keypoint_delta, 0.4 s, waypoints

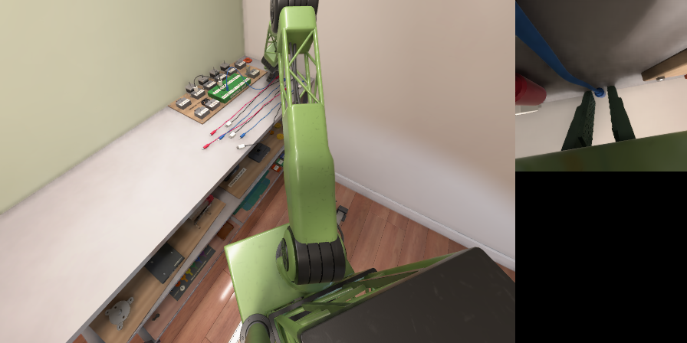R 117 625 1236, 17 57 80, -98 0 20, 21. Base. Head -20 55. Camera 632, 0 82 57, 100 0 0

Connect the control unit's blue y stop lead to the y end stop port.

R500501500480500504520500496 B500500500 E500500
